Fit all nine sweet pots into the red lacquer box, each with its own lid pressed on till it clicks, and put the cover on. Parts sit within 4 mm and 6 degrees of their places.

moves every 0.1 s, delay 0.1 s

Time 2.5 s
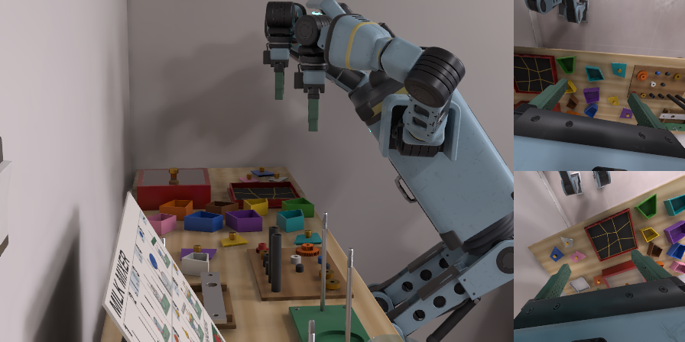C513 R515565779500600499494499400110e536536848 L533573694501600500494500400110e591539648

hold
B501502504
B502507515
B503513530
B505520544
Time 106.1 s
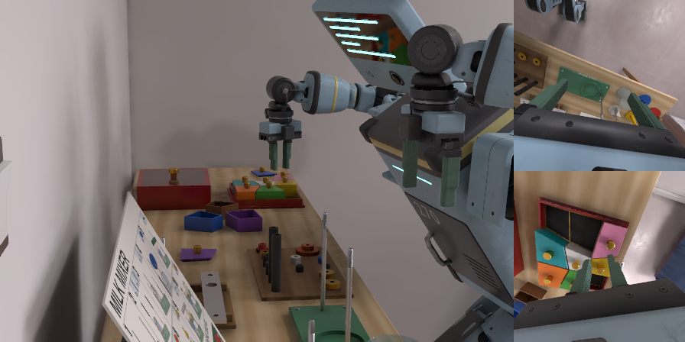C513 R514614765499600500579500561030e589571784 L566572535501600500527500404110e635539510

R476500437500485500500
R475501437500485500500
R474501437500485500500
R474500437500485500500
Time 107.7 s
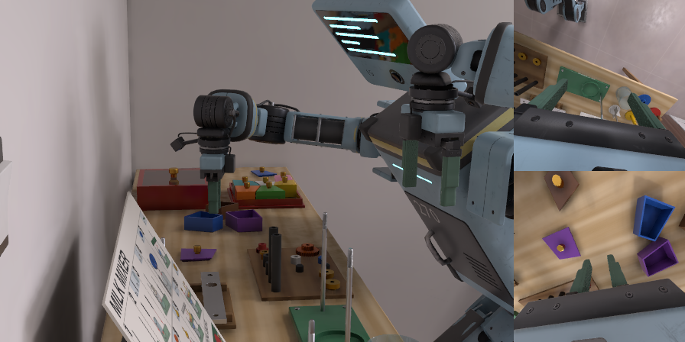C513 R474616655500600501500499600030e506577725 L566573535501600500527500404110e635538509

R482513455499489500500
R487513470499493501500
R493509485499496501500
hold
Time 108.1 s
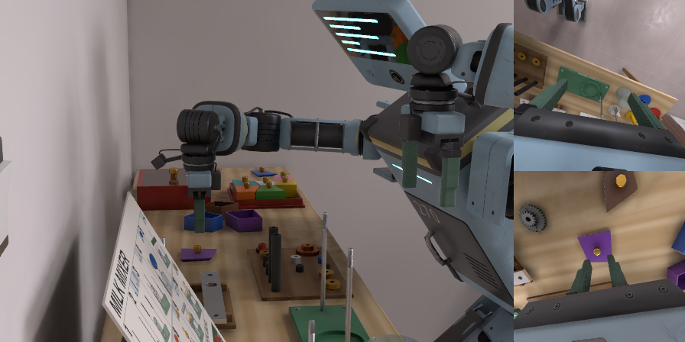C513 R470620643500600500490500599030e503579711 L566573535501600500527500404110e635538509

R499501500
hold
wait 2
R500506501
R499511501
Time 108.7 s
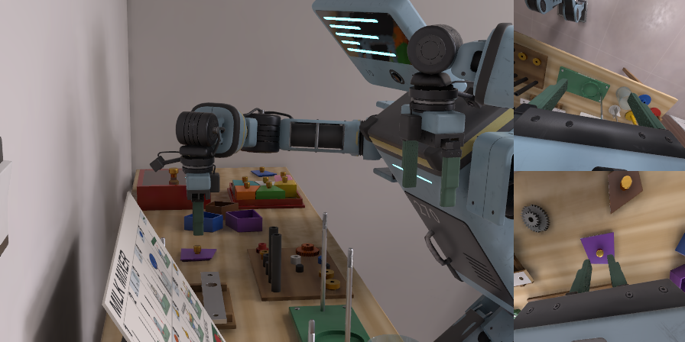C513 R470621643499600500490500600030e503580711 L566573535501600500527500404110e635538509

R499514501
R499514501
R499515501
R499514500
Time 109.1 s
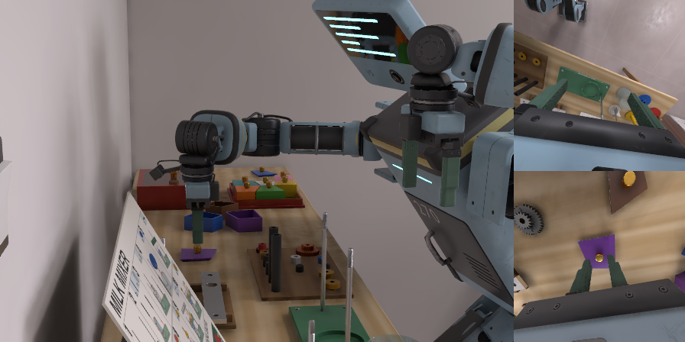C513 R469626644500600500490500600030e503583712 L566573535501600500527500404110e635538509

R500512499
R500509499
R500506500
R500504500
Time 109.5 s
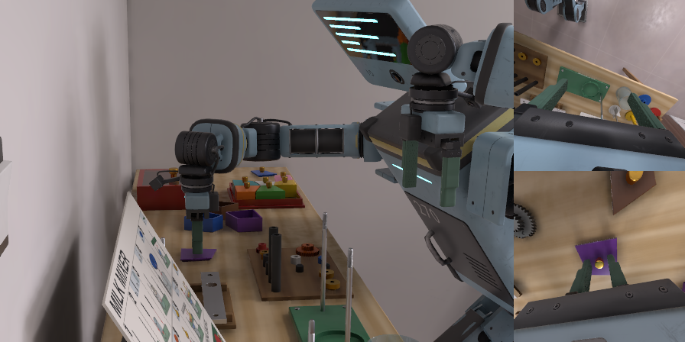C513 R469631643500600500490500600030e503585712 L566573535501600500527500404110e635538509

hold
hold
R500500500500500499470
hold
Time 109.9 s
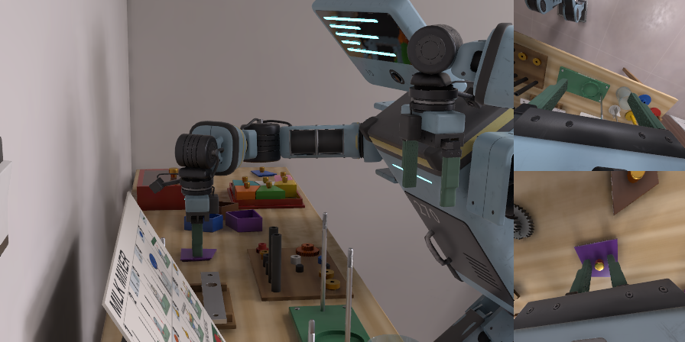C513 R469632643500600500490500600022e503585712 L566573535501600500527500404110e635538509

R500500500500500500500
hold
hold
hold
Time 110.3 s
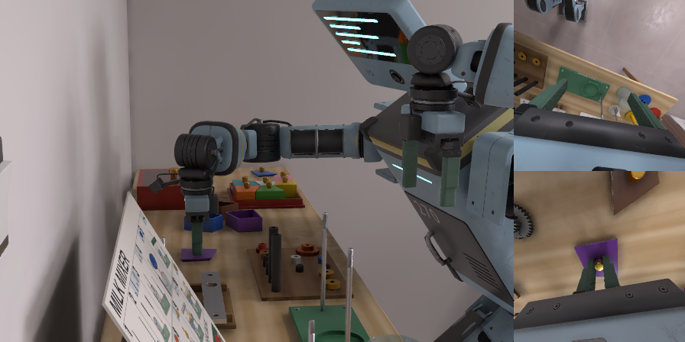C513 R469632643500600500490500600015e503585712 L566573535501600500527500404110e635538509

R501496501
R502489504500503500500
R507476513500510500500
R513465524500518500500
R521461539500529500500e510481539
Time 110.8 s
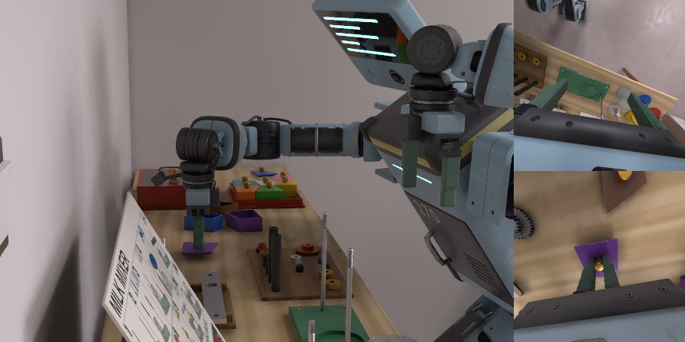C513 R472622649500600500505500600015e504581718 L566573535501600500527500404110e635538509

R527464550500538500500e517477550
R530476556500543499500e525479557
R531488558500544499500
R531497557500543499500
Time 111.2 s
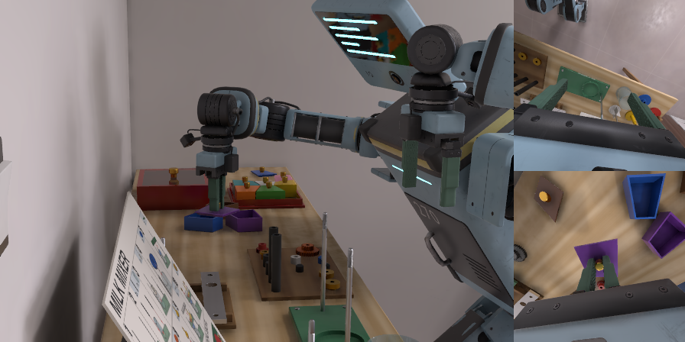C513 R482612669499600499554501584015e513574741 L566572535500600500527500404110e635539509

R529500553501540499500
R523501541501532499500
R516500528500523499500
R508500515500512499500
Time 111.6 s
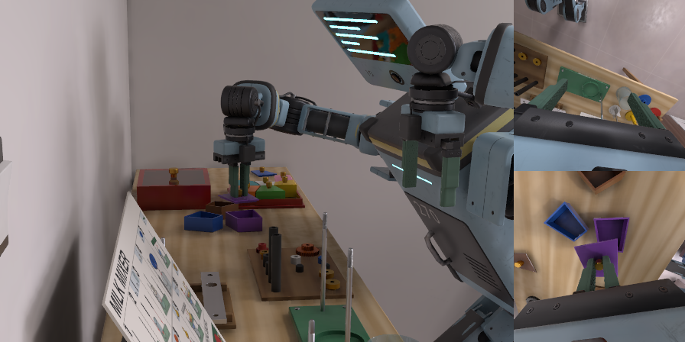C513 R493611690500600500591501542015e525575758 L566572535501600500527500404110e635539509

R503500506
R500501501500501500500
hold
R500500500
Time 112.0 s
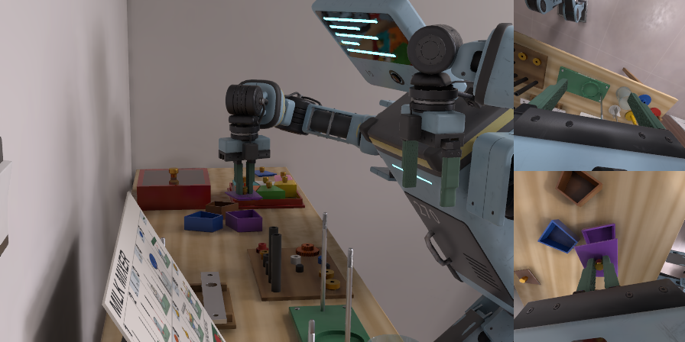C513 R493612692500600500592500539015e526575759 L566573535501600500527500404110e635539509

hold
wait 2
R501509504
R501518509
R501522512
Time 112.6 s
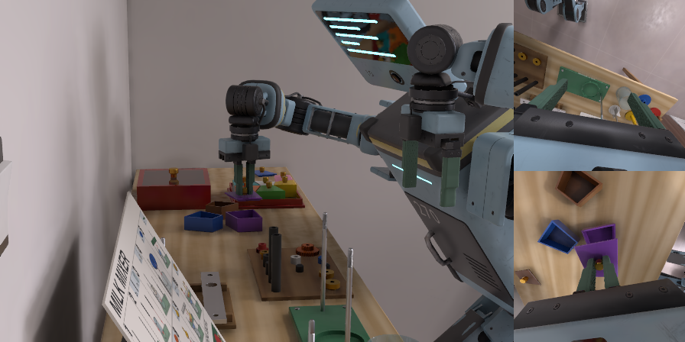C513 R494614693500600500592500539015e527577761 L566573535501600500527500404110e635539509

R501520511
R501515506
R500510502
R500508500
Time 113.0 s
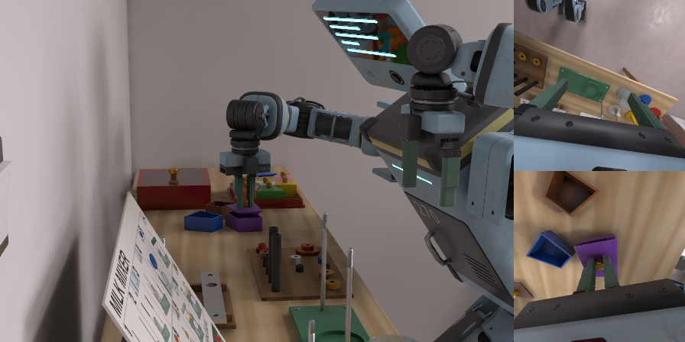C513 R494622697500600500592500539015e530579763 L566572535501600500527500404110e635539509

R500507500
R500506500
R500507500
R500510500
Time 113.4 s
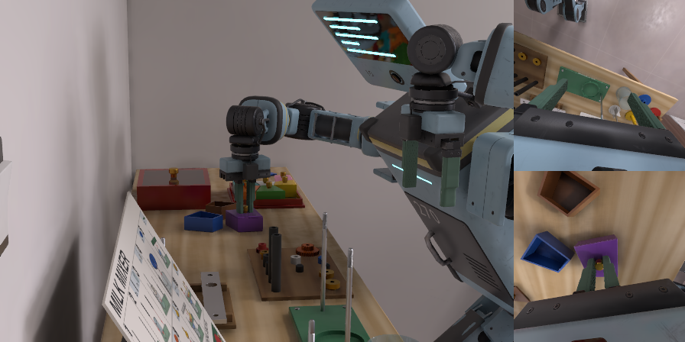C513 R494624697500600500592501539015e530580763 L566572535501600500527500404110e635538509

R500513500
R501515500
R500517500
hold
